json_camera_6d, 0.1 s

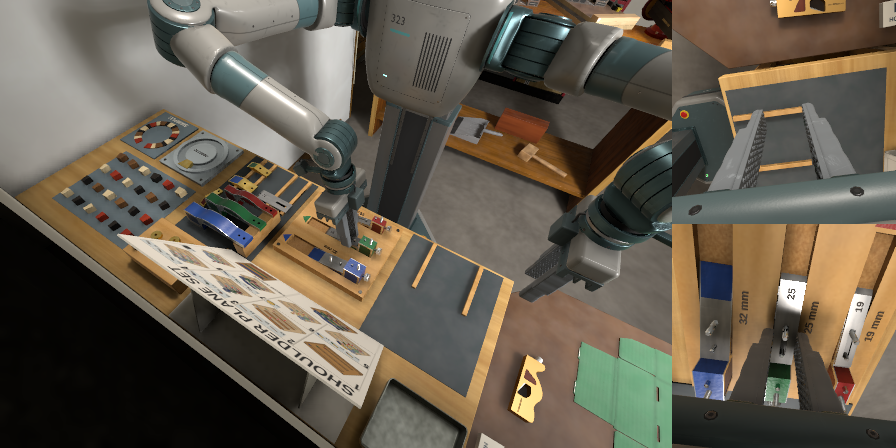R 33 31 726, 15 66 74, 53 -68 50, 25. L 347 104 530, -4 58 81, -53 68 -51, 40. Base. Camera 649, 3 -58 -81
{"right": {"position": [0.033, 0.031, 0.726], "rotation": [-0.835, -0.316, 0.450, 0.530, -0.683, 0.504], "gripper": 0.025}, "left": {"position": [0.347, 0.104, 0.530], "rotation": [0.849, 0.448, -0.281, -0.528, 0.681, -0.508], "gripper": 0.040}, "base": [0.000, 0.000, 0.000]}

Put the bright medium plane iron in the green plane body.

{"right": {"position": [0.033, 0.031, 0.726], "rotation": [-0.835, -0.316, 0.450, 0.530, -0.682, 0.505], "gripper": 0.041}, "left": {"position": [0.347, 0.104, 0.530], "rotation": [0.849, 0.447, -0.283, -0.528, 0.681, -0.508], "gripper": 0.040}, "base": [0.000, 0.000, 0.000]}
